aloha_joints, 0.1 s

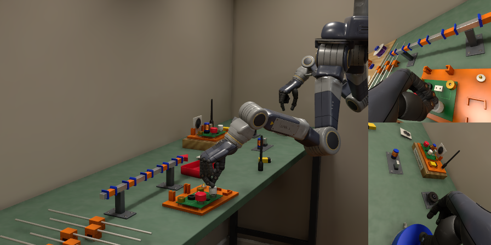R joints 85 45 -55 92 74 -97 -55, 402 -403 137, 0 0 -100, 70 71 0, 17, tips 15 25 124, 15 70 126, 6 43 74, -10 40 66, -21 39 59. L joints 90 33 -30 79 32 -73 -24, 325 646 66, 1 1 -100, -82 -57 -1, 0, tips 15 -47 122, 23 -47 124, 6 -47 124, -10 -42 57, -22 -42 52. Torso joints 621. Base. Camera -279 1996 533, 45 -87 -19, -89 -46 1
[1.568, 0.575, -0.528, 1.381, 0.552, -1.275, -0.419, 0.00, 0.015, -0.047, 0.122, 0.023, -0.047, 0.124, 0.006, -0.047, 0.124, -0.010, -0.042, 0.057, -0.022, -0.042, 0.052, 1.490, 0.786, -0.964, 1.613, 1.284, -1.687, -0.965, 0.17, 0.015, 0.025, 0.124, 0.015, 0.070, 0.126, 0.006, 0.043, 0.074, -0.010, 0.040, 0.066, -0.021, 0.039, 0.059, 0.621, 0.000, 0.000, 0.000]

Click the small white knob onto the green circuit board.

[1.561, 0.589, -0.522, 1.377, 0.552, -1.294, -0.411, 0.00, 0.020, -0.074, 0.106, 0.019, -0.034, 0.117, 0.005, -0.035, 0.116, -0.010, -0.043, 0.056, -0.022, -0.042, 0.052, 1.488, 0.788, -0.963, 1.617, 1.284, -1.688, -0.959, 0.17, 0.015, 0.025, 0.124, 0.015, 0.070, 0.125, 0.006, 0.043, 0.074, -0.010, 0.040, 0.066, -0.021, 0.039, 0.059, 0.621, 0.000, 0.000, 0.000]
